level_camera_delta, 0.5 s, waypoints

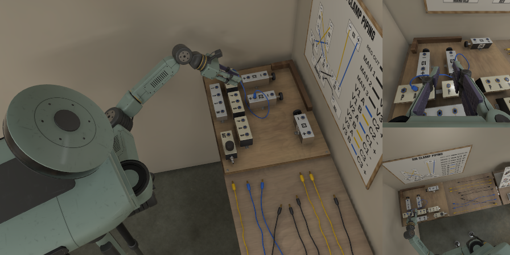R 38 1162 1113, 80 61 0, 2 -3 -100, 30. Base. Camera 1326, -10 80 60, 99 12 0

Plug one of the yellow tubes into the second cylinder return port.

R594500360511561539500 B500500500
